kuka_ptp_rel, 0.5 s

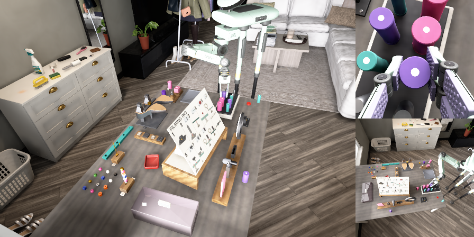R joints 2 103 -90 123 -111 71 72, 497 461 109, 30 46 -84, 83 -56 0, 30. Torso joints 612. Base. Camera 1404 1653 1063, -31 -72 -62, -90 44 -6

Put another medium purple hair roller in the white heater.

PTP_REL {A1 -0.40, A2 -1.51, A3 -2.52, A4 0.34, A5 -3.01, A6 -0.80, A7 1.24}
GRIP(22.1)
